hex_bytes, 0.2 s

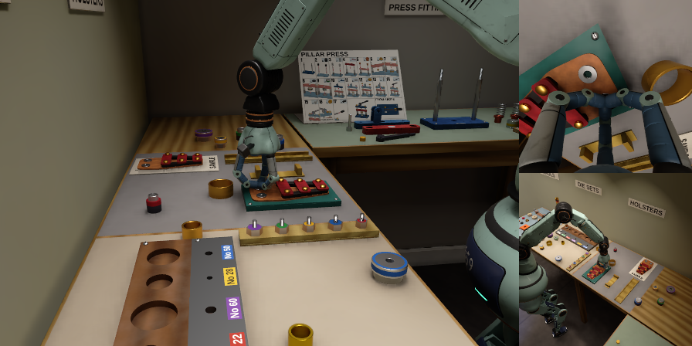R -3 362 913, -1 100 0, -63 -1 77, 0, tips 0 -7 131, 6 3 131, -6 3 131. Base. Camera 379, 0 33 94, 100 0 0

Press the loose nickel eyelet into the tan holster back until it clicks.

7FF809837800800800E968008317CC7CD7E17B983D7D97B2800800800
